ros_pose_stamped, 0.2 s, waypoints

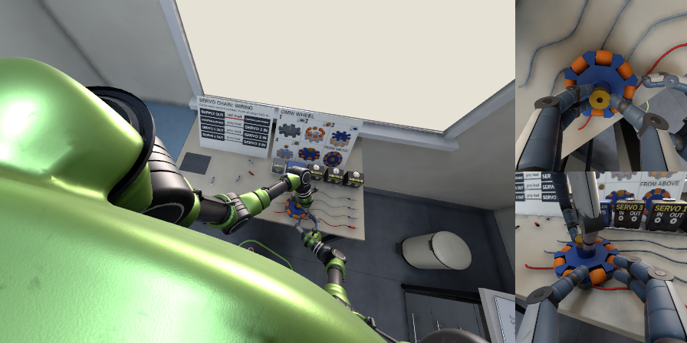R 404 -55 37, 77 55 -32, 60 -80 6, 34, tips 0 -27 145, 12 25 147, -12 25 146. L 434 1 59, 1 1 -100, -49 -87 -1, 19, tips 0 18 145, 12 -18 146, -12 -18 146. Base. Camera 85 32 1017, 38 23 -90, 52 -85 0
right_pose: {position: {x: 0.4036, y: -0.0551, z: 0.0369}, orientation: {x: -0.764, y: -0.274, z: -0.561, w: 0.162}}
right_gripper: {position: 0.0344}
right_thumb: {thumb_x: 0.0000, thumb_y: -0.0266, thumb_z: 0.1453}
right_index: {index_x: 0.0115, index_y: 0.0251, index_z: 0.1471}
right_middle: {middle_x: -0.0115, middle_y: 0.0249, middle_z: 0.1462}
left_pose: {position: {x: 0.4339, y: 0.0007, z: 0.0589}, orientation: {x: -0.967, y: 0.255, z: -0.005, w: 0.006}}
left_gripper: {position: 0.0191}
left_thumb: {thumb_x: 0.0000, thumb_y: 0.0184, thumb_z: 0.1452}
left_index: {index_x: 0.0115, index_y: -0.0178, index_z: 0.1462}
left_middle: {middle_x: -0.0115, middle_y: -0.0179, middle_z: 0.1465}
base: {forward: 0.0000, left: 0.0000, turn_left: 0.000}

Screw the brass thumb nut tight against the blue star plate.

right_pose: {position: {x: 0.4029, y: -0.0551, z: 0.0341}, orientation: {x: -0.766, y: -0.276, z: -0.559, w: 0.158}}
right_gripper: {position: 0.0347}
right_thumb: {thumb_x: 0.0000, thumb_y: -0.0267, thumb_z: 0.1456}
right_index: {index_x: 0.0115, index_y: 0.0250, index_z: 0.1473}
right_middle: {middle_x: -0.0115, middle_y: 0.0245, middle_z: 0.1463}
left_pose: {position: {x: 0.4342, y: 0.0012, z: 0.0604}, orientation: {x: -0.826, y: 0.563, z: 0.000, w: 0.003}}
left_gripper: {position: 0.0045}
left_thumb: {thumb_x: 0.0000, thumb_y: 0.0036, thumb_z: 0.1397}
left_index: {index_x: 0.0115, index_y: -0.0094, index_z: 0.1436}
left_middle: {middle_x: -0.0115, middle_y: -0.0059, middle_z: 0.1425}
base: {forward: 0.0000, left: 0.0001, turn_left: 0.000}
